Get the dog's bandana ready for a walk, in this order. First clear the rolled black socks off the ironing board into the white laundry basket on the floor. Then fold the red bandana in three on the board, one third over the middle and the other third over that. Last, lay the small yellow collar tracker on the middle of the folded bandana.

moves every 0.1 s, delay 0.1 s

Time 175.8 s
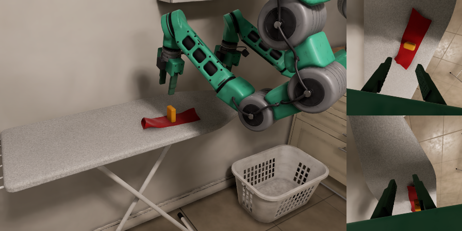C528 R549616539487599504546510412040e636598510 L492608503488597522547525415060e559591430

L500500500500500500500
hold
hold
hold
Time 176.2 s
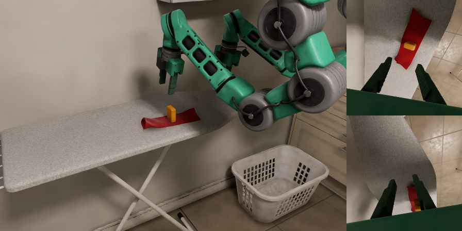C528 R549616539487599504546510412040e636598510 L492607503488597522547525415060e559591430

hold
hold
hold
hold
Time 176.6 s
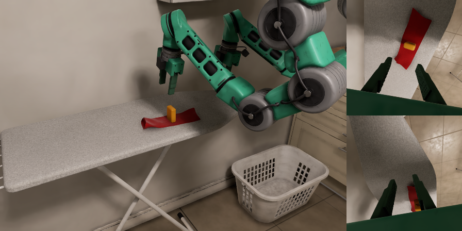C528 R549616539487599504546510412040e636598510 L492608503488597522547525415060e559591430

hold
hold
hold
hold
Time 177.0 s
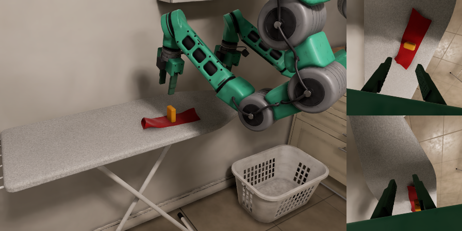C528 R549616539487599504546510412040e636598510 L492608503488597522547525415060e559591430

done
